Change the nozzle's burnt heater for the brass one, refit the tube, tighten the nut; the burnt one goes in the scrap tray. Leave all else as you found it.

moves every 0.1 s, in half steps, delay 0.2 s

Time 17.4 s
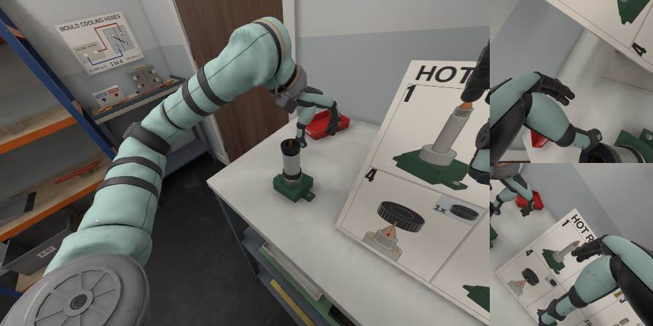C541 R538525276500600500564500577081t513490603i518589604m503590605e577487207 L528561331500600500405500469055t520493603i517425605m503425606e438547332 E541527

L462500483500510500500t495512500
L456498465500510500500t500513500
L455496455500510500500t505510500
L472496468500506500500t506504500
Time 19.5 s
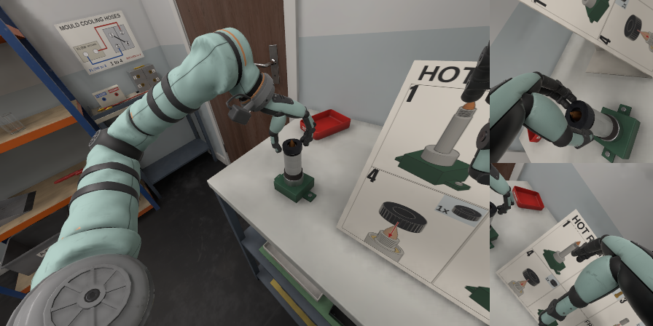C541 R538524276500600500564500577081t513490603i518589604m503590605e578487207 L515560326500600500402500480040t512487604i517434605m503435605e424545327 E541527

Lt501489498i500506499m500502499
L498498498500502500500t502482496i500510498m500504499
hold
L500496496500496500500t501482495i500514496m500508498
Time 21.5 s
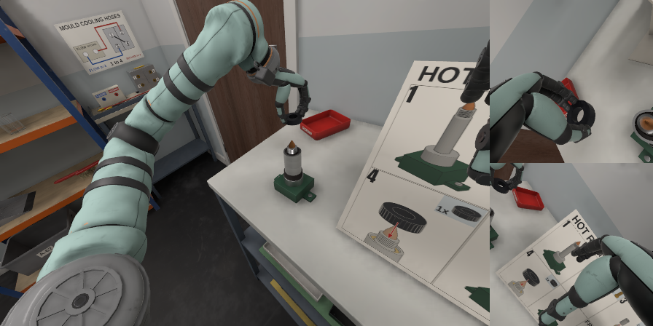C541 R538525276500600500564500577081t513490603i518589604m503590605e578487207 L520555346500600499410499457031t513482604i519439605m504440606e433544330 E541527

L504572512502532500500
L500576502502534500500
L500578496500534500500
L500576496500532500500
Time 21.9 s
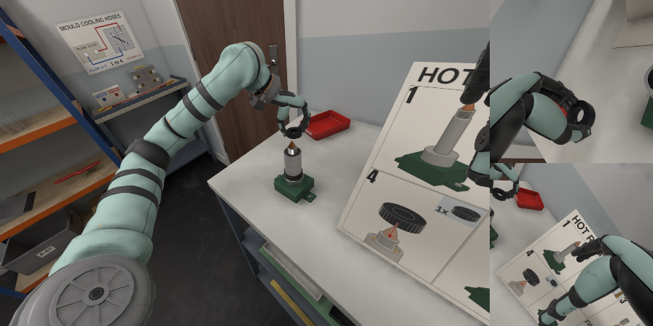C541 R538525276500600500564500577081t513490603i518589604m503590605e578487207 L521571352500600500402500481031t513482604i519439605m504440606e434556331 E541527

L500566496502526502500
L500552496500520502500
L500536496500514500500
L500520498
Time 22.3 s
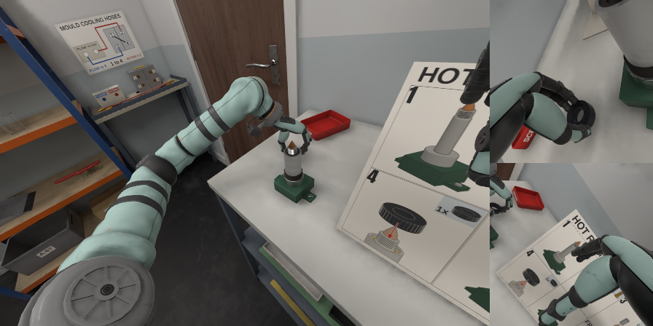C541 R538525276500600500564500577081t513490603i518589604m503590605e578487207 L521587352500600500400500503031t513482604i519439605m504440606e434567329 E541527

L500508498
hold
hold
hold
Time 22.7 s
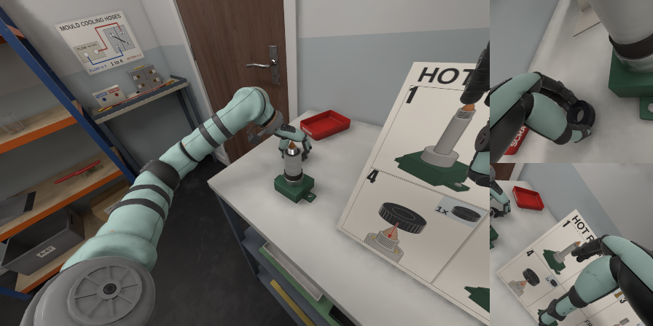C541 R538525276500600500564500577081t513490603i518589604m503590605e578487207 L521592352500600500400500508031t513482604i519439605m504440606e434571329 E541527

Lt502490498i499507499m500503499
L500498496500498500500t500499500i500500501m500500501
Lt500501500i500499500m500499500
L500498498500498500500t500501500i500498500m500498500
L500496498t500502499i500498499m500498499
Lt500502500i500497500m500497500
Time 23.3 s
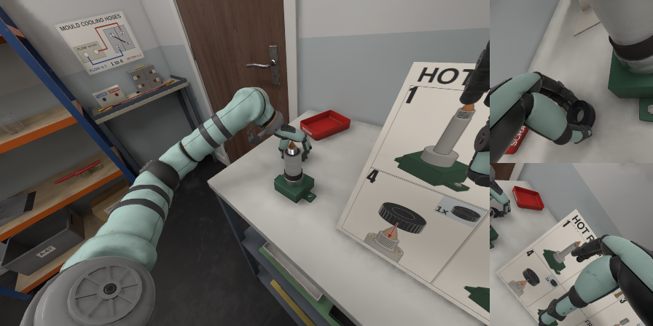C541 R538525276500600500564500577081t513490603i518589604m503590605e578487207 L521592352500600500400500507034t513484605i519437606m503439606e434571329 E541527

L500496496500502500500t500508500i500493500m500492500
L500492496500504500500i500493500m500492500
L500476498t500505500i499495500
L500456498e514486506
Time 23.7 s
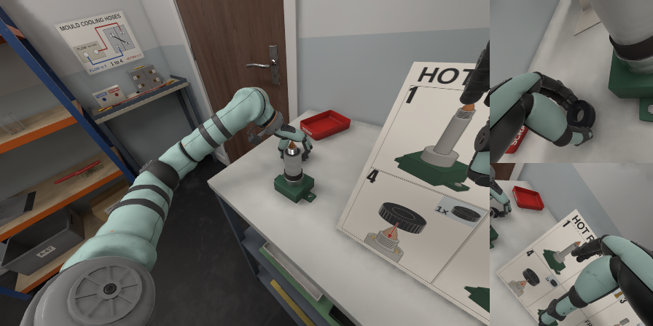C541 R538525276500600500564500577081t513490603i518589604m503590605e578487207 L521592352500600500400500507041t513487604i519434606m503435606e434571329 E541527

L500432496
L500412494
L498404484
L494406472
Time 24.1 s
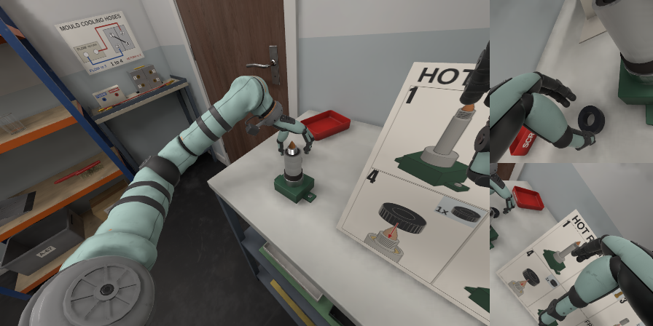C541 R538525276500600500564500577081t513490603i518589604m503590605e578487207 L521583352500600500400501508051t513492604i518429606m503429605e436567330 E541527

L487416450
L483426430
L483434422500502502500
L483446420
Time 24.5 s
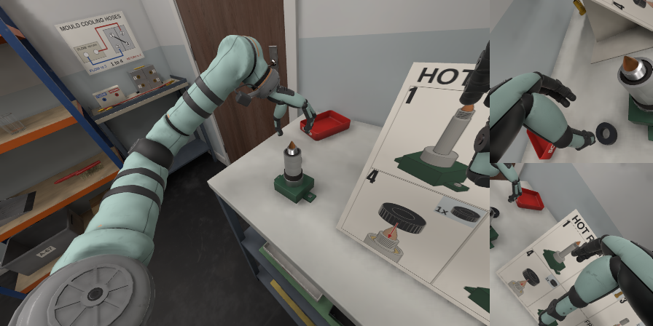C541 R538525276500600500564500577081t513490603i518589604m503590605e578487207 L519564346500600500400500508051t513492604i518429606m503429605e435555331 E541527

L485488432
L489532448
L494554470e482534496
L498556490e490540498
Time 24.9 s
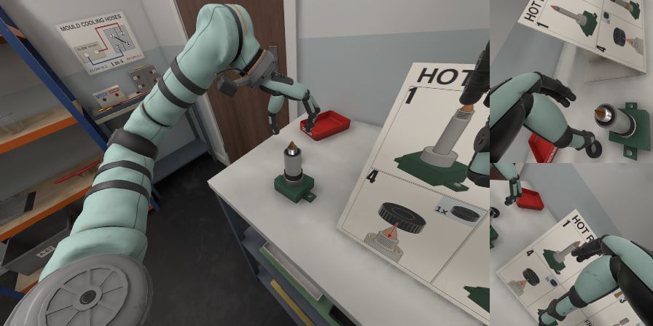C541 R538525276500600500564500577081t513490603i518589604m503590605e578487208 L516555330500600501400499508051t513492604i518429606m503429605e430547330 E541527

L500542496
L500524496
L500510496
hold
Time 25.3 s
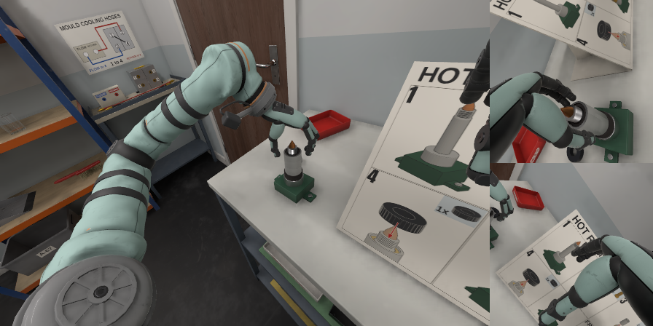C541 R538525276500600500564500577081t513490603i518589604m503590605e578487207 L515566327500600500400500509051t513492604i518429606m503429605e427553328 E541527

L500498498
hold
hold
hold
L502498498
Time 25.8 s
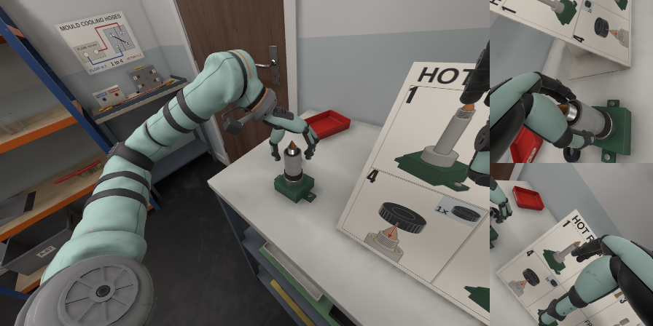C541 R538525276500600500564500577081t513490603i518589604m503590605e578487207 L515568327500600500400500509051t513492604i518429606m503429605e426554328 E541527

hold
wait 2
L500496496500498500500t500493500i500504500m500506500
Lt500487500i500510500m500511500
L500496498502498500500t500487500i500510500m500512500
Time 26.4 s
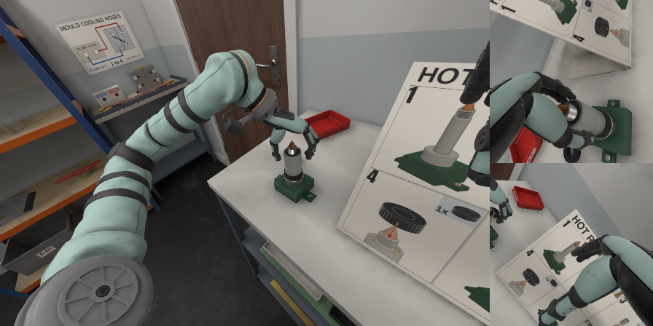C541 R538525276500600500564500577081t513490603i518589604m503590605e578487207 L515568327499600500400500508051t513492604i518429606m503429605e427555328 E541527

Lt500491500i500511500m500506500
L502496498500498500500t500503500m500501500
Lt500495499i500505499m500503499
L500498498t501486496i500508497m500505498
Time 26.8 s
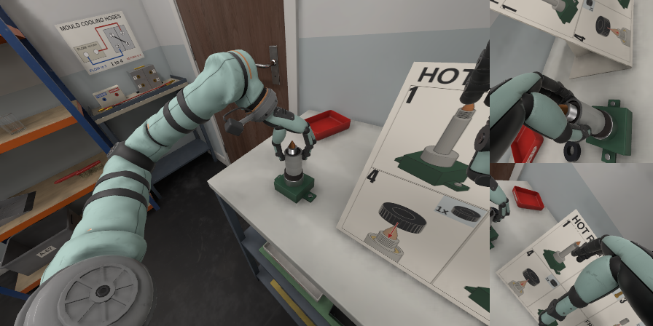C541 R538525276500600500564500577081t513490603i518589604m503590605e578487207 L515568327500600500400499507032t513483605i518438606m503439606e426554328 E541527

L498498498500502500500t501483496
L500496496500504500500t501487497i500506498m500503499
L500492496t501487498i499508499m500504499
L500474496
